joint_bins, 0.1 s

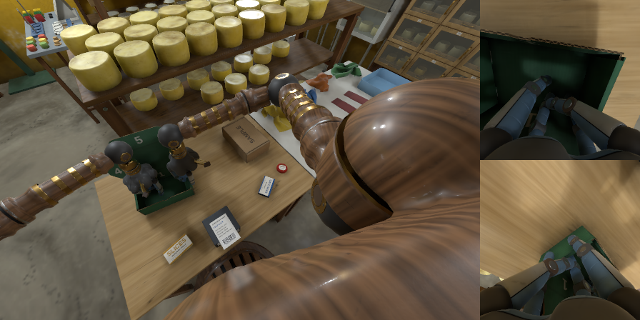R joints 34 75 -106 113 69 -81 -5, 553 -47 76, 1 0 -100, 3 100 0, 0, tips 0 26 161, 32 5 190, -2 32 189, -31 -1 189. L joints 41 71 -106 103 72 -83 23, 591 136 33, -9 2 -100, -73 68 8, 0, tips 0 -26 161, 32 -5 189, -1 -31 188, -33 -4 189. Torso joints 373. Base. Camera 93 -36 815, 46 -29 -84, -53 -85 0

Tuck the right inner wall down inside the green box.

130 129 127 129 128 131 116 0 128 128 128 129 129 128 128 128 128 128 128 128 131 128 126 135 119 132 132 0 128 128 128 128 128 128 128 129 128 128 128 128 128 128 128 128
